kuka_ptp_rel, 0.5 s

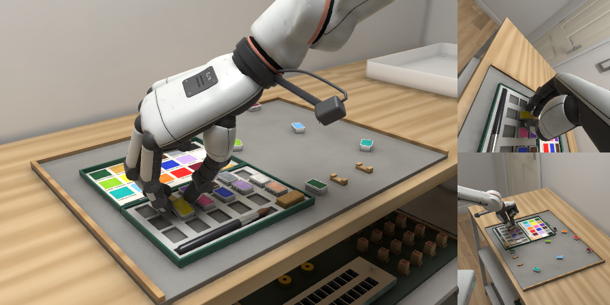R joints -48 -7 129 42 28 -100, 356 428 45, 32 10 -94, -9 99 8, 14, tips 21 49 176, 34 85 178, 9 83 177, -14 59 84, -30 58 77. Torso joints 324. Base. Camera -175 458 339, 90 -17 -41, -19 -98 -1

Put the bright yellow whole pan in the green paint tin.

PTP_REL {A1 -0.04, A2 -0.02, A3 0.14, A4 0.19, A5 -0.12, A6 -0.12}
GRIP(18.8)
SET_thumb({thumb_x 0.0, thumb_y -3.9, thumb_z 0.2})
SET_index({index_x 0.0, index_y 4.1, index_z 0.1})
SET_middle({middle_x 0.0, middle_y 1.4, middle_z -0.2})
